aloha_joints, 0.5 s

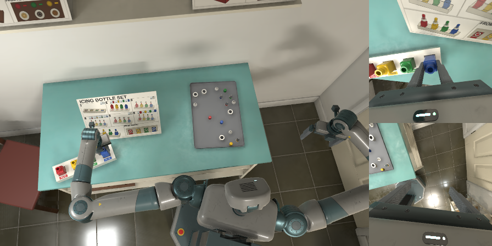R joints 115 58 -86 116 -67 106 -118, 480 -319 320, 0 0 -100, 0 -100 0, 128. L joints 86 121 -91 109 -89 86 -154, 196 729 92, -1 0 -100, 63 -78 0, 39. Torso joints 649. Base. Camera -121 212 1659, 36 8 -93, 27 -96 2
[1.500, 2.117, -1.582, 1.894, -1.557, 1.496, -2.684, 0.31, 2.000, 1.014, -1.498, 2.020, -1.164, 1.856, -2.068, 1.00, 0.649, 0.000, 0.000, 0.000]

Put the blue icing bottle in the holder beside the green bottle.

[1.493, 2.112, -1.636, 1.891, -1.573, 1.437, -2.683, 0.00, 2.008, 1.011, -1.495, 2.012, -1.157, 1.864, -2.069, 1.00, 0.644, 0.000, 0.000, 0.000]
